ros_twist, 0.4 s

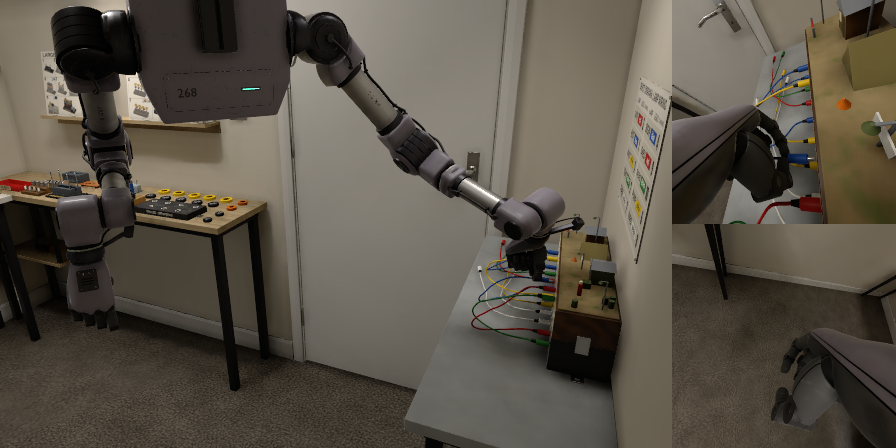R 89 -278 137, -48 -4 -87, 87 1 -48, 10, tips 15 29 108, 22 64 110, 5 43 74, -11 40 66, -27 38 59. L 287 660 96, 22 3 -98, 92 -36 19, 0, tips 15 -38 108, 21 -52 110, 5 -45 63, -12 -43 56, -28 -40 52. Base. Camera 1051 -176 646, -86 36 -35, 40 92 -3

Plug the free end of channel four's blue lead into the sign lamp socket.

right_twist: {linear: {x: 0.000, y: 0.000, z: 0.000}, angular: {x: 0.00, y: 0.00, z: 0.00}}
right_gripper: {position: 0.011}
right_thumb: {thumb_x: 0.000, thumb_y: 0.000, thumb_z: 0.000}
right_index: {index_x: 0.000, index_y: 0.000, index_z: 0.000}
right_middle: {middle_x: 0.000, middle_y: 0.000, middle_z: 0.000}
right_ring: {ring_x: 0.000, ring_y: 0.000, ring_z: 0.000}
right_little: {little_x: 0.000, little_y: 0.000, little_z: 0.000}
left_twist: {linear: {x: 0.019, y: 0.016, z: 0.002}, angular: {x: 0.00, y: 0.00, z: 0.00}}
left_gripper: {position: 0.000}
left_thumb: {thumb_x: 0.000, thumb_y: 0.008, thumb_z: 0.002}
left_index: {index_x: 0.000, index_y: -0.006, index_z: 0.005}
left_middle: {middle_x: 0.000, middle_y: 0.000, middle_z: 0.003}
left_ring: {ring_x: 0.000, ring_y: 0.003, ring_z: 0.003}
left_little: {little_x: 0.000, little_y: 0.000, little_z: 0.001}
cmd_vel: {linear: {x: 0.000, y: 0.000}, angular: {z: 0.000}}
